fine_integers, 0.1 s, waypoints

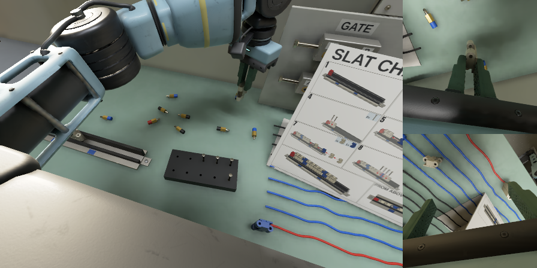R 337 -574 156, 1 1 -100, -86 51 0, 110. L 602 25 123, 0 0 -100, 52 85 0, 13. Base. Head 17 54. Camera 189 22 435, 56 17 -81, 30 -95 0
33744,-57431,15637,-15476,27209,53,11000,60184,2494,12327,8555,30195,62,1323,0,0,0,3016,9494

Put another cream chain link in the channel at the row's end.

33739,-57431,15632,-15475,27209,55,11000,56705,7466,12935,9898,29820,73,0,-16,19,-3,3011,9468
